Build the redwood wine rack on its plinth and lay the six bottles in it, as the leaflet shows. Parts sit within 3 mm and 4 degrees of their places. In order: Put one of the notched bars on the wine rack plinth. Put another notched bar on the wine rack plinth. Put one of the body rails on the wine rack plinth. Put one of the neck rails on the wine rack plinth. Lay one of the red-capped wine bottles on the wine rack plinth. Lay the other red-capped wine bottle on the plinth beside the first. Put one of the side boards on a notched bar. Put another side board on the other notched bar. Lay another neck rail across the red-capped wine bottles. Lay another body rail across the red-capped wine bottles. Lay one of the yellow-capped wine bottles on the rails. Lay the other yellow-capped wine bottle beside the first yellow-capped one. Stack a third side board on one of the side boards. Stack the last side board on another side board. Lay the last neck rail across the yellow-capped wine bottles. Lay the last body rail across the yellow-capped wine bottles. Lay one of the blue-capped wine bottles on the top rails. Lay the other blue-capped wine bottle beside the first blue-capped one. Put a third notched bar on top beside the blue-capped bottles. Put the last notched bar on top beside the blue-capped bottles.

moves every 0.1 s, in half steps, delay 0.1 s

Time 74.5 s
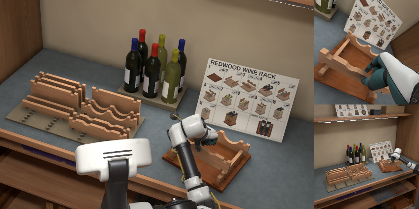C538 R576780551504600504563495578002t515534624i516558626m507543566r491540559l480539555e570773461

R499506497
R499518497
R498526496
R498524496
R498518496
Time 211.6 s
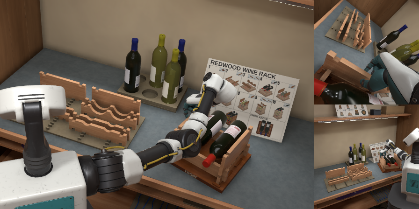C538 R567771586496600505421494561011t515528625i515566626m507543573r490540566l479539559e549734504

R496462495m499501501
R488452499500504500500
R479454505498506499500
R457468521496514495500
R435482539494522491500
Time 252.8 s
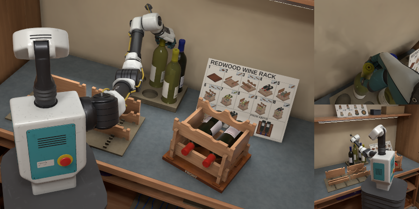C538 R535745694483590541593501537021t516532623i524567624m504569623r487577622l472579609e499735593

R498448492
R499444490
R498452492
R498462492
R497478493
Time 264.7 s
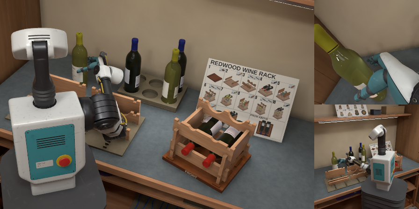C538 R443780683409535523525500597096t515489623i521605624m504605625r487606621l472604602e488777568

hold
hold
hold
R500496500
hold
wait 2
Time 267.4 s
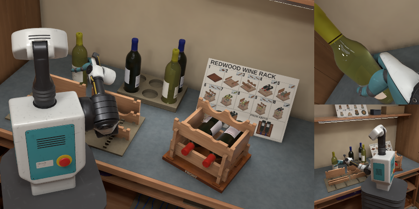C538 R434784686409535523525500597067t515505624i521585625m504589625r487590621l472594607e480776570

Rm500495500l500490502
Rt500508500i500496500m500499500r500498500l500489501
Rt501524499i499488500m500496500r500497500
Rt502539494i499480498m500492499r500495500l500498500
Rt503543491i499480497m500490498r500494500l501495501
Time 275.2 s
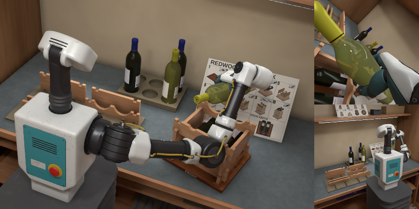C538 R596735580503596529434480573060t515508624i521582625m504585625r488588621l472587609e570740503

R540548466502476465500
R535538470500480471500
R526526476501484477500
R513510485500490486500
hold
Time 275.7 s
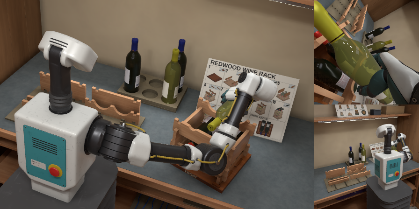C538 R607747574521592532420498560060t515508624i521582625m504585625r488588621l473587609e571742497

hold
hold
hold
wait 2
R493488496
hold
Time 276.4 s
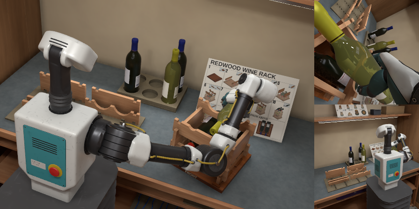C538 R608749573523592532418500558060t515508624i522582625m504585625r488588621l473587609e571743497

hold
hold
R494502498501500503500
R496516499l501498500
R496530499499500502500
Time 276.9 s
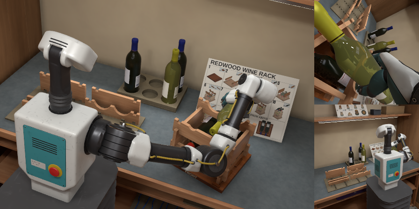C538 R607750573522592532419500558060t515508624i522582625m504585625r488588621l473587609e571743496

R497532498
R495530497l500496501
R495528497500500500500
R495522497
R495518497
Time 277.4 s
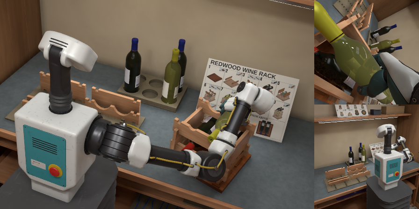C538 R607760573522592531419499558060t515508624i522582625m504585625r488588621l472587609e570746494

R495512497
R495508497
R495500497
hold
hold
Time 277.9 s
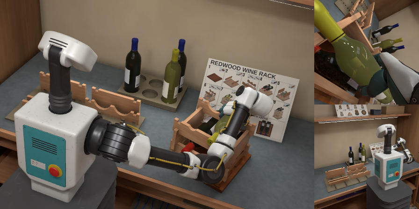C538 R607764573522592532419499558060t515508624i521582625m504585625r488588621l472587609e570748492

R497502498t499530496i500485499m500492499r500495500l501498500
Rt499510500i500495500m500497500r500498500l500499500
Rt500499500i500501500m500501500r500501500l500500501
Rt500497500i500503500m500503500r500503500l500503500
Rt500496500i500505500m500505500r500505500
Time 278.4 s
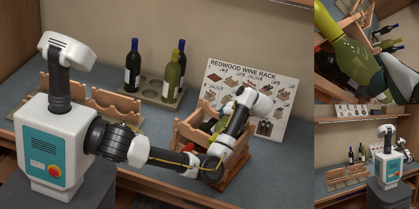C538 R607764573522592532419499558064t515506624i521584625m504586625r488589621l472589609e569748493

Rt501487500i500516500m500514500r500511500l500510496
Rt501487500m500510500r500509500l500509496
Rt501492500i500508500r500504500l500509496
Rt500501500l500503499
hold
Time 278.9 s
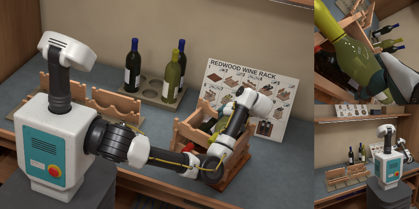C538 R607764573522592531419499558091t515492624i521599625m504598625r488599621l472599605e569749492

hold
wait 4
R497496501
hold
hold
hold
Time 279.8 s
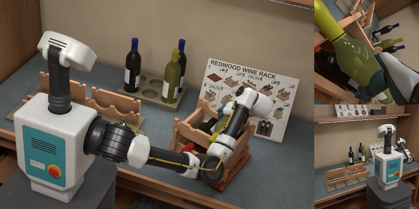C538 R607764573522592531419499558087t515496624i521598626m504598625r488599621l473598606e569749493

R497478498
R497458498
R497430498
R496412499500502500500
R491408506501506506500
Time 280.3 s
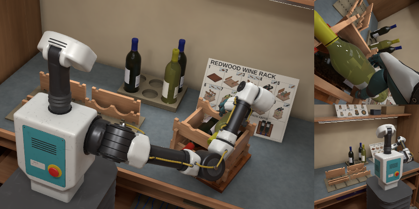C538 R607756573522592532419499558087t515496624i521598626m504598625r488599621l473598606e570746494

R481416514501510513500
R473434523501518520500
R465448530502524526500
R460462534503530528500
R458470534503530531500
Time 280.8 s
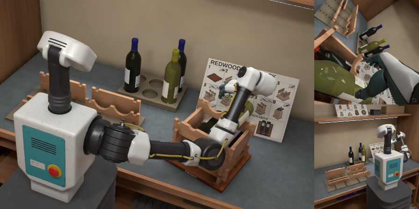C538 R602740578513594530428488568087t515496624i521598626m504598625r488599621l473598606e570741502

R458478534503530531500
R457482536505530532500
R458486537505530532500
R458486537505530532500
R458490537502530533500
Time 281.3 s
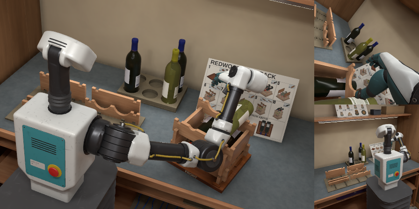C538 R592736587495595531452470583087t515496624i521598626m504598625r488599621l473598606e569744503

R455494538503530531500
R453498541503530531500
R453500541505532532500
R455504542505532532500
R454508544505530532500
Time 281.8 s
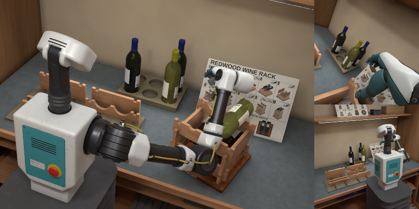C538 R582736597479591537484460590087t515496624i521598626m504598625r488599621l473598606e566750504

R454512544506530531500
R453514545506530531500
R453518545506530531500
R452518547506530531500
R452524547504532529500
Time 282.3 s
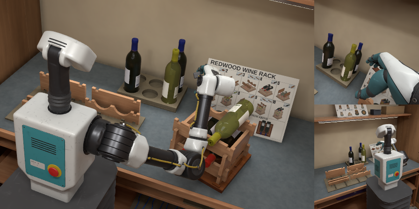C538 R571740608467582547517456588087t515496624i521598626m504598625r488599621l473598606e557761508

R452524547506532531500
R453528548506530531500
R456530548506530531500
R460534548505530532500
R465536549505530532500
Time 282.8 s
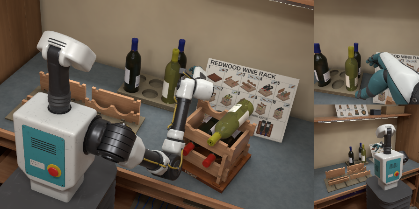C538 R560746620461570560550461578087t515496624i521598626m504598625r488599621l473598606e540773517

R470540548508528532500
R475542548508528532500
R482548548508528532500
R485550550507528533500
R489554548507528533500
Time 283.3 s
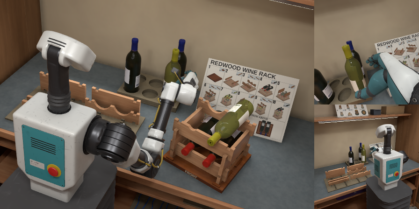C538 R555757632459556572575475561087t515496624i521598626m504598625r488599621l473598606e521779524

R495554547509526533500
R501556544509526533500
R507556543510524531500
R507548536508520527500
R507538529505514521500
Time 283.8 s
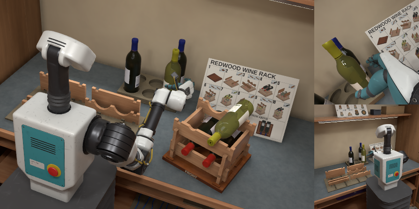C538 R555770644462539584590494543087t515496624i521598626m504598625r488599621l473598606e511780528

R504518515502508511500
R499506504
hold
R497496498
hold
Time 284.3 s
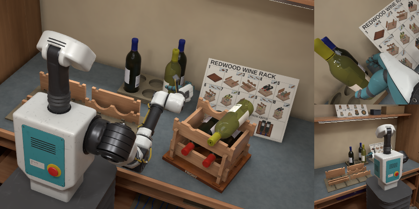C538 R556774647464536586592500539087t515496624i521598626m504598625r488599621l473598606e510779529

R494500508
R490504525503500499500
R485512540
R479516549
R477518552
R475516551
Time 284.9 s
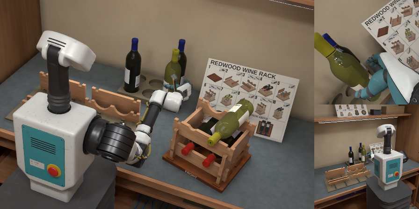C538 R554776654464535586592500539087t515496624i521598626m504598625r488599621l473598606e509775534

R478516548
R478514543
R482510534
hold
hold
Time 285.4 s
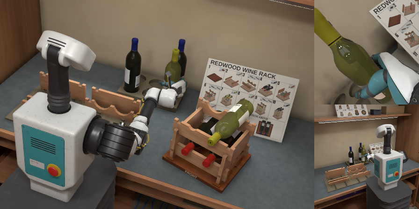C538 R549781665464535586592500539087t515496624i521598626m504598625r488599621l473598606e508767542

R497496498
hold
Rt500507500i500495500m500495500r500494500l500495502
hold
Ri500496500m500495500r500494500l500495502
Rt500506500i500496500m500495500r500494500l499494501
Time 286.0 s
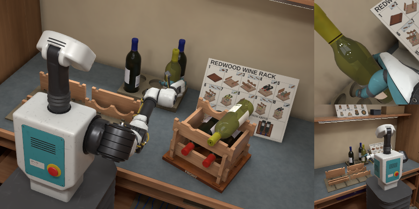C538 R549781666464535587592500539078t515501624i521594626m504594625r488594621l473592608e508767542

Rt499506500i500496500m500495500r500494500l499500500
Rt500506500i500496500m500495500r500495500
Rt500501500i500496500m500495500r500495500
Ri500496500m500495500r500499500
Ri500496500m500495500
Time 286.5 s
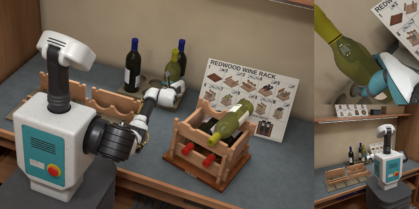C538 R549781666464535587592500539068t515505624i521589626m504587625r488588621l473589609e507767542

Ri500496500m499500500
Ri500496500
Ri500495500m500501500
Ri500499500
Rt500517500i500494499m500496499r500498500l500501500
Rt501533497i499486499m500491499r500496500
Rt502544492i499479497m500488498r500494500l500499500
Rr500493500
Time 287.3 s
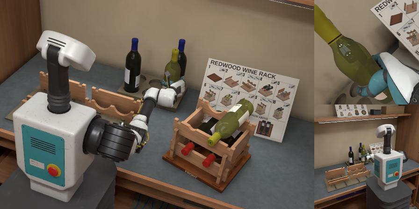C538 R549781666464535587592500539062t515507624i521582625m504585625r488588621l473589609e507767543

Rt503541491i500477496m500486497
Rr500492500l500498501
hold
hold
Rl500499500
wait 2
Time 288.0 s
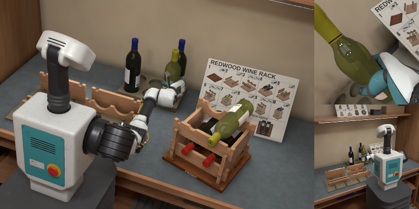C538 R549781666464535587592499539060t516508624i521581625m504584625r487588621l473588610e507767542

R498488499t502541491l500501500
R498476499
R498458499
R497436498
R497422493502498497500
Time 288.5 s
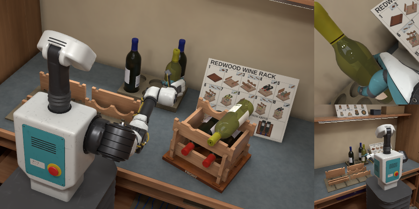C538 R549779666464535586592501539060t513508624i521581625m503584625r487588622l472589609e507767542

R497422486501494491500
R500438476497488483500
R502444465495484475500
R502450458494480469500
R501452452493478467500
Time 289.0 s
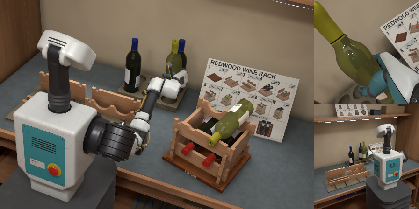C538 R549766661461541583588491546060t513508624i521581625m503584625r487588622l472589609e508768541

R501452452492476466500
R501452452493474464500
R502456451493474464500
R504456452495474465500t506541492m501487498r501493500
R506460451493474467500
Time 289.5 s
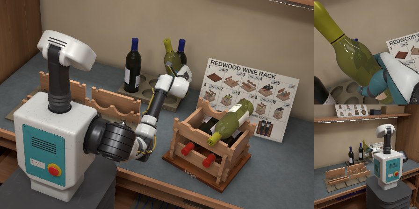C538 R550759650460556572572471563060t514508624i521581625m503584625r487588622l472589609e513772536

R508460452493474467500
R511464452493474467500
R512464453493472467500
R515466452493472467500
R517468453493472467500
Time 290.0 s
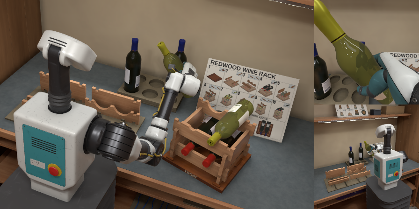C538 R553753639462570561547458578060t516508624i521581625m504584625r487587622l473589609e523772532

R520470453493472467500
R521472454492472468500
R521472454494472469500
R523474455494470469500t502542491i499479497r501494499
R523476455494470469500
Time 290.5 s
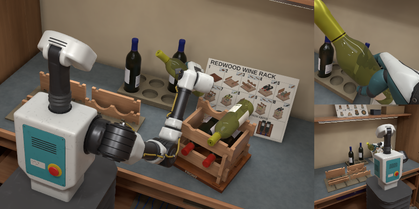C538 R559749629469581549517453587060t517507624i521581625m504584626r487587622l473589609e535768528

R526476455494470469500
R526478455494470469500
R526480455494470469500
R526480455494470469500t500541491r501493500
R527482453494472469500
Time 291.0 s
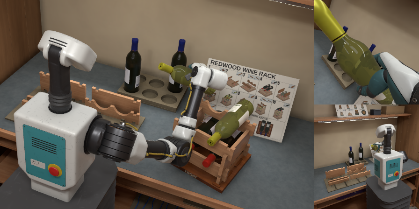C538 R566747618479590539483457589060t517508624i520581625m504584626r487587621l473589609e547762524

R528482451494472469500
R528484451494470469500
R528488451494470469500
R529488450494470469500
R529490447492470468500
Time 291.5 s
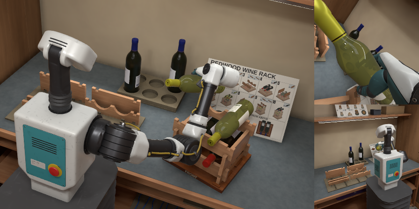C538 R574746607493594532453469582060t517508624i521582625m504584626r488587622l473589609e554755521

R529492447494470469500
R529492447494472469500
R529494447494472469500t499541491i500478497
R527494449496472471500
R525496452495474472500
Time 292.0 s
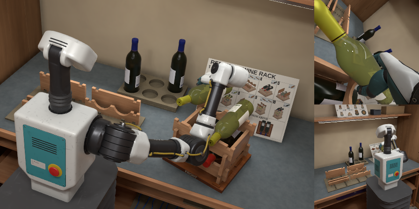C538 R582747595510595528429487569060t517508624i521582625m504584626r488587622l473589609e559751516

R521496458496478478500
R515494467497484483500
R506492480498490489500
R499490490
hold
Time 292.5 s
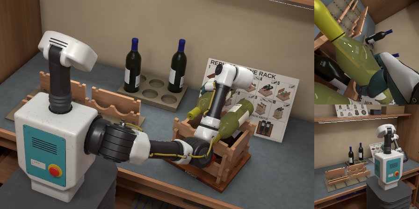C538 R587748588520594528419500558060t517508624i521582625m504584626r488587622l473589609e562750512

Rt498541491m501487497r500493499
hold
R495490497503500499500
R495496497508498496500
R494502494509496494500
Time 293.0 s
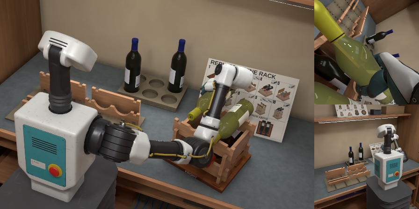C538 R587748588520594529419500558060t516508624i522582625m505584626r488588621l473589609e562750512

R494508494
R495514497
R494524498
R495530497
R495532497
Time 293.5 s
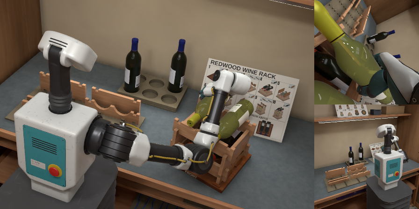C538 R587754588522592532418500557060t516508624i522582625m505584626r488588621l473589609e563753508

R498526496
R495520497
R495514497
R495510497
R497504498
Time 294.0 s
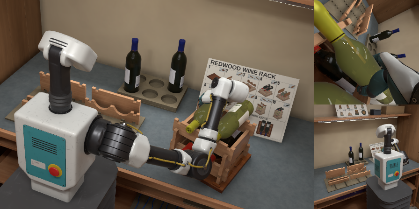C538 R587762588522592532418500557060t516508624i522582625m505584626r488588621l473589609e562757504

R495498497
hold
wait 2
R498500499t499521498i499489499m500493499r500496500
Rt501500500i500499500m500499500r500499500
Rt500498500i500502500m500502500r500502500l500502499
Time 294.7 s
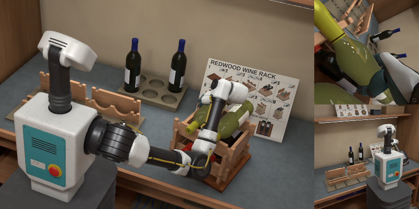C538 R587764588522592532418500557060t515508624i521582625m505584626r488588621l473589609e561758504

Rt500496500i500504500m500504500r500504500l500504499
Rt499491500i500510500m500510500r500509500l500508497
Rt499487500i500516500m500513500r500513500l499515494
Rt499491500i500511500m500509499r500507500l499511495
Rt500497500r500501500l500504498
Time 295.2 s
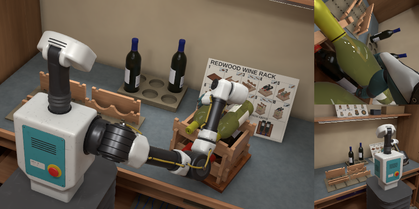C538 R587764588522592532418500557081t515497624i521593625m504594626r488597622l473596607e561758504

Rt500502500r500498500l500499501
hold
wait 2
R496470499
R496444499
R496414499
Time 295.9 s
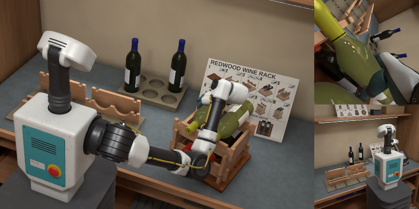C538 R587763588522592532418500557087t515496624i521598625m504598625r488599622l472599605e561757504

R497404498
R498408499
R498424499
R496452499
hold
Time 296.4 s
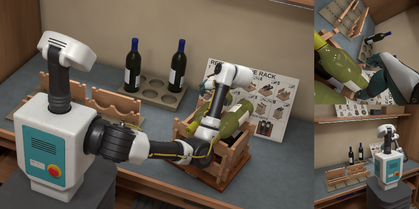C538 R587744588522592532418500557087t515496624i521598625m504598625r488599622l472599605e563748512

hold
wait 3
Rm500499500
Rt500498500i498502500m499488500r500492500l500498501
Rt500495500i496505499m500460484r500465493l502480505
Rt500493500i495506499m501452464r501446470l506452495
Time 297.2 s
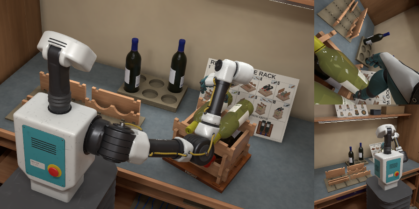C538 R587741588522592532418500557087t515495624i521599625m504595625r488597622l472598606e563747513

Rt500494499i496505499m502461452r502453453l507443469
Rr501476455l504463451
Rm501495484r501495477l501488463
Rm501499495l499502483
R498496499r501500498l500501496
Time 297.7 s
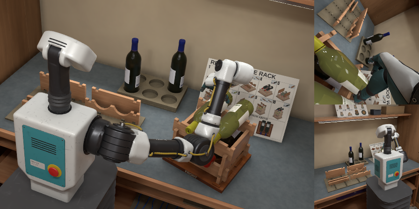C538 R587741588522592532418500557072t515487623i516606624m506543576r489540571l479538565e563747513

R496494499501504503500t500512502i499489502r500500496l501500496
R493492503499508504500r500500496
R489488505499516509500t500513501i500487501
R485484512498524513500t500510500i500490500
R483480515499532516500t500509500i500490500
